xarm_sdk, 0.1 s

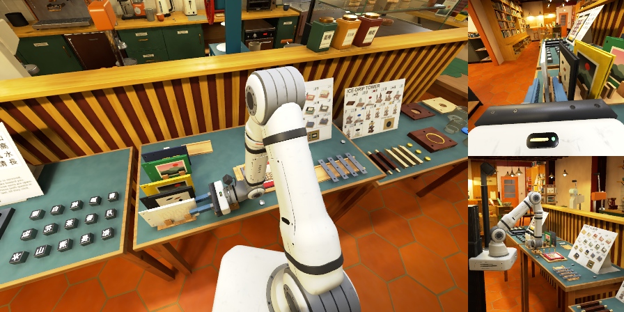R 257 348 73, -42 90 -14, 90 43 1, 26. Base. Head 9 49. Camera 1 162 667, 65 10 -75, 16 -99 0
arm.set_servo_cartesian([256.6, 347.5, 73.3, 177.3, -82.0, 118.0])
arm.set_gripper_position(200)
base.move(0.0, 0.0, 0.0)
head.move(9.0, 49.0)

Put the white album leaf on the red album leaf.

arm.set_servo_cartesian([256.4, 347.8, 73.0, 177.3, -82.0, 118.0])
arm.set_gripper_position(0)
